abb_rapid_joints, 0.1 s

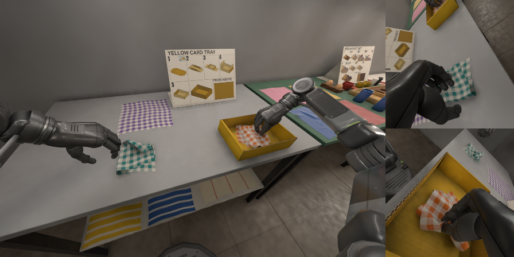R joints 84 72 -65 65 123 -101 -93, 453 -475 874, 0 8 -100, -2 100 8, 0, tips 15 38 125, 22 51 126, 1 52 126, -12 47 121, -28 49 109. L joints 107 58 -83 117 106 -63 -23, 442 139 941, 13 2 -99, -17 98 0, 37, tips 15 -20 124, 21 -73 125, 4 -73 125, -13 -74 122, -28 -76 109. Torso joints 183. Base. Head -18 34. Camera 159 -29 1270, 69 -26 -68, -30 -95 5
T_ROB_R: MoveAbsJ [83.6,71.7,-65.4,64.6,123.4,-101.3,-92.9], vmax, fine, tool0;
T_ROB_R: g_MoveTo 0.0;
T_ROB_R: Set_thumb [14.6,38.1,125.3];
T_ROB_R: Set_index [22.2,51.0,125.9];
T_ROB_R: Set_middle [1.0,52.3,126.1];
T_ROB_R: Set_ring [-12.2,46.8,121.4];
T_ROB_R: Set_little [-27.7,49.3,108.7];
T_ROB_L: MoveAbsJ [106.8,57.7,-83.2,116.8,106.4,-62.8,-23.4], vmax, fine, tool0;
T_ROB_L: g_MoveTo 37.4;
T_ROB_L: Set_thumb [15.0,-20.3,124.2];
T_ROB_L: Set_index [21.4,-72.6,125.1];
T_ROB_L: Set_middle [3.9,-72.8,125.1];
T_ROB_L: Set_ring [-12.6,-73.7,121.6];
T_ROB_L: Set_little [-27.9,-75.9,109.2];
Set_torso [182.9];
Set_base [0.0,0.0,0.0];
Set_head [-18.0,34.1];

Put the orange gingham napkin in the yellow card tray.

T_ROB_R: MoveAbsJ [83.1,71.9,-65.3,64.0,123.7,-100.8,-93.2], vmax, fine, tool0;
T_ROB_R: Set_thumb [20.6,79.6,103.3];
T_ROB_R: Set_index [17.9,27.0,113.6];
T_ROB_R: Set_middle [4.5,39.9,119.5];
T_ROB_R: Set_ring [-12.2,46.7,121.4];
T_ROB_R: Set_little [-27.7,49.8,109.2];
T_ROB_L: g_MoveTo 37.5;
T_ROB_L: Set_thumb [14.9,-20.4,124.3];
T_ROB_L: Set_index [21.4,-72.6,125.2];
T_ROB_L: Set_middle [3.9,-72.4,125.3];
T_ROB_L: Set_ring [-12.6,-73.9,121.7];
T_ROB_L: Set_little [-27.8,-76.1,109.1];
